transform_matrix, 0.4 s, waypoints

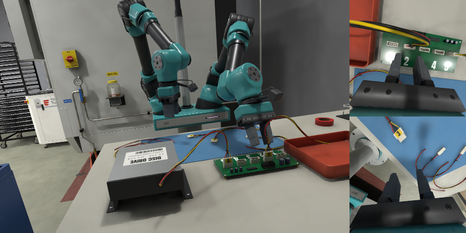R 586 -157 954, 0 0 -100, 89 -45 0, 36. L 839 65 903, 52 0 -85, 1 -100 1, 27. Camera 1351 -213 1142, -96 8 -26, 11 99 -11
right matrix: 0.452 0.892 -0.005 0.586 0.892 -0.452 0.000 -0.157 -0.002 -0.005 -1.000 0.954; gripper: 0.036
left matrix: 0.853 0.007 0.523 0.839 0.009 -1.000 0.000 0.065 0.523 0.005 -0.853 0.903; gripper: 0.027

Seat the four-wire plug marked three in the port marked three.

right matrix: 0.015 1.000 -0.008 0.610 1.000 -0.015 -0.006 -0.112 -0.006 -0.008 -1.000 0.894
left matrix: 0.853 0.007 0.523 0.839 0.009 -1.000 -0.001 0.065 0.522 0.005 -0.853 0.903
